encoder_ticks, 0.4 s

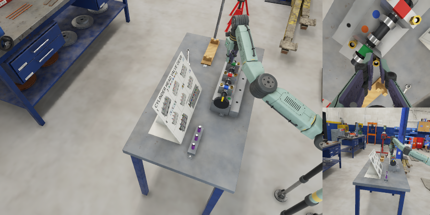R joints -10 106 79 51 -96 -109 167, 843 -180 180, 0 0 -100, 50 86 0, 12. Torso joints 603. Base. Camera 430 861 1107, 42 -44 -80, -75 -66 -3
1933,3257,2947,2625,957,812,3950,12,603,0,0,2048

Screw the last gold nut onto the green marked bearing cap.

1933,3257,2948,2623,957,812,3946,27,603,0,0,2048
